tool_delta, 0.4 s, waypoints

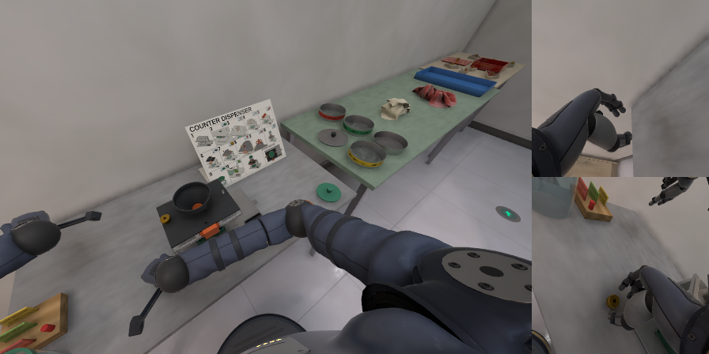R -297 628 147, 0 100 0, -93 0 37, 29, tips 15 17 124, 15 77 125, 6 44 74, -10 40 66, -22 39 59. L -638 511 242, -49 87 -6, 66 33 -68, 38, tips 15 -20 124, 24 -73 126, 6 -73 125, -10 -40 66, -21 -39 60. Base. Head -21 47. Camera 663, 0 73 68, 100 0 0

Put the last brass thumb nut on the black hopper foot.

R500499517500500500499t500500500i500500500m500500499r500500500l500500500 L500500500500500500499t500500500m500500500r500500499l500500500 B500500500
